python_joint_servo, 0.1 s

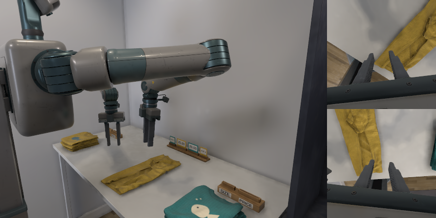R joints 97 35 -113 129 -94 69 -72, 431 -128 222, -7 5 -100, -25 -97 -3, 41. L joints 84 34 -111 135 -110 71 -27, 379 107 161, -5 -9 -100, 75 -67 2, 42. Torso joints 841. Base. Camera -114 -859 582, 64 73 -22, 75 -66 -2
right.servo_j([1.695, 0.610, -1.968, 2.259, -1.635, 1.203, -1.259])
right.gripper.move(0.041)
left.servo_j([1.471, 0.589, -1.934, 2.361, -1.914, 1.247, -0.477])
left.gripper.move(0.042)
torso.move(0.841)
base.move(0.000, 0.000, 0.000)

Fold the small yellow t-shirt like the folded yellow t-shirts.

right.servo_j([1.641, 0.629, -1.975, 2.297, -1.724, 1.172, -1.025])
left.servo_j([1.423, 0.591, -1.929, 2.372, -1.979, 1.234, -0.350])
